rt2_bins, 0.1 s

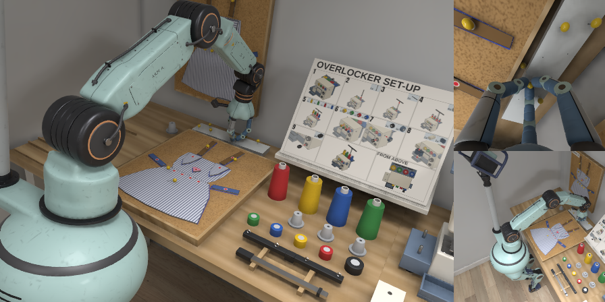R 611 -16 18, 3 11 -99, 100 -3 3, 6, tips 0 -10 146, 10 7 146, -10 6 147. Base. Camera -525 -574 668, 78 40 -49, 50 -86 9

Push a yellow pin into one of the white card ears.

0 128 128 128 128 128 128 255 128 127 129 129 128 129 127 128 128 128 128 128
